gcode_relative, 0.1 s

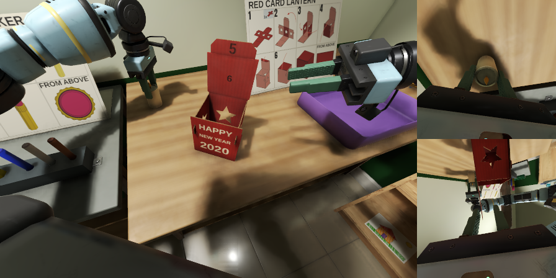R 543 -76 987, -2 96 -28, -99 -5 -11, 31. L 638 324 840, 0 -1 -100, -99 -16 0, 47. Base. Head 14 51. Camera 235 19 1144, 61 16 -77, 25 -97 0

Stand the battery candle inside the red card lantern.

T1 G91 G1 X1.5 Y-0.2 Z0.2 A1.5 B0.4 C-0.5 S30.5
T2 G91 G1 X0.0 Y0.0 Z7.5 A0.0 B0.0 C0.0 S39.3
